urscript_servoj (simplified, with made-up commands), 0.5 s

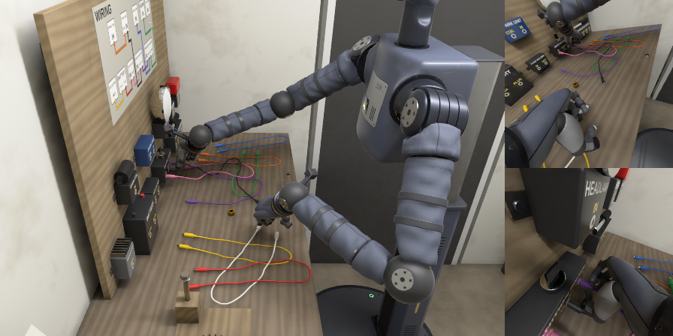R joints 50 21 -58 59 6 -83 130, 693 -296 38, 42 1 -91, 6 -100 2, 4, tips 17 36 105, 18 64 108, 6 45 64, -10 43 57, -22 42 52. L joints 11 37 -43 121 46 -60 14, 359 51 48, -23 -25 -94, -74 67 1, 15, tips 17 -25 107, 17 -68 108, 6 -43 74, -10 -40 66, -21 -39 59. Torso joints 753. Base. Camera 466 983 781, -3 -86 -51, -100 3 1
right: servoj([0.8711, 0.3735, -1.0079, 1.0264, 0.1052, -1.4431, 2.2752])
right: rq_move(244)
right: set_thumb([0.017, 0.036, 0.105])
right: set_index([0.018, 0.064, 0.108])
right: set_middle([0.006, 0.045, 0.064])
right: set_ring([-0.010, 0.043, 0.057])
right: set_little([-0.022, 0.042, 0.052])
left: servoj([0.1902, 0.6513, -0.7447, 2.1041, 0.8088, -1.0499, 0.2472])
left: rq_move(215)
left: set_thumb([0.017, -0.025, 0.107])
left: set_index([0.017, -0.068, 0.108])
left: set_middle([0.006, -0.043, 0.074])
left: set_ring([-0.010, -0.040, 0.066])
left: set_little([-0.021, -0.039, 0.059])
set_torso([0.753])
set_base([0.000, 0.000, 0.0000])

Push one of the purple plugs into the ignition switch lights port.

right: servoj([0.8701, 0.3541, -0.9949, 1.0100, 0.0938, -1.4909, 2.3194])
right: rq_move(233)
right: set_thumb([0.017, 0.031, 0.107])
right: set_index([0.018, 0.063, 0.108])
right: set_middle([0.006, 0.043, 0.070])
right: set_ring([-0.010, 0.042, 0.061])
right: set_little([-0.022, 0.041, 0.055])
left: servoj([0.1902, 0.6518, -0.7443, 2.1039, 0.8100, -1.0495, 0.2466])
left: set_thumb([0.018, -0.025, 0.107])
left: set_index([0.017, -0.069, 0.108])
left: set_middle([0.006, -0.044, 0.073])
left: set_little([-0.021, -0.039, 0.060])
set_base([0.000, 0.000, 0.0001])
